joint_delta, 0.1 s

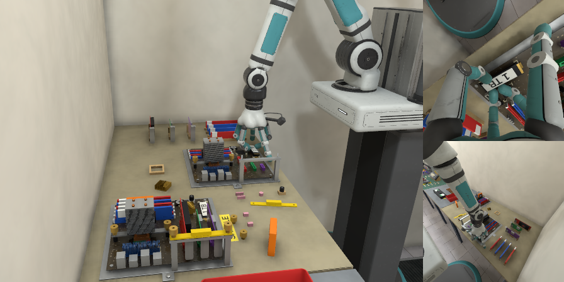R joints 4 24 138 0 18 -4, 400 -22 820, 0 0 -100, 100 0 0, 19, tips 0 -18 133, 101 -33 140, 10 14 132, -10 14 132, -93 -30 143. Torso joints 673. Base. Camera 760 1122 1332, -17 -91 -38, -98 18 1

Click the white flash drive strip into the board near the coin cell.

R500508499501493500485t500504497i501500500m499497499r499497499l500500500 B500500500
